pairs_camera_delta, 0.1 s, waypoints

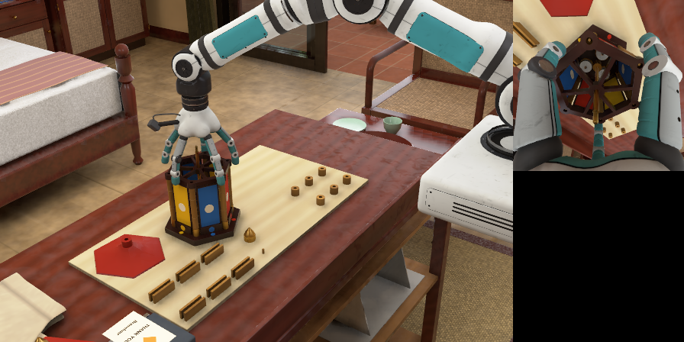R -132 -15 1478, 3 87 48, 62 -40 68, 151, tips 0 -83 148, 89 -29 145, 49 68 148, -49 68 148, -89 -29 145. Base. Camera 875, -4 -87 -49

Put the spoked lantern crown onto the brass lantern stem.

position x=-1 y=-5 z=-3 rotation rx=+0.2 ry=+0.8 rz=+0.1 grip=+3 thumb thumb_x=+0 thumb_y=-3 thumb_z=-1 index index_x=+24 index_y=-8 index_z=-16 middle middle_x=+1 middle_y=+1 middle_z=-1 ring ring_x=-1 ring_y=+2 ring_z=-1 little little_x=-24 little_y=-8 little_z=-16 | base forward=+0 left=+0 turn_left=+0.0
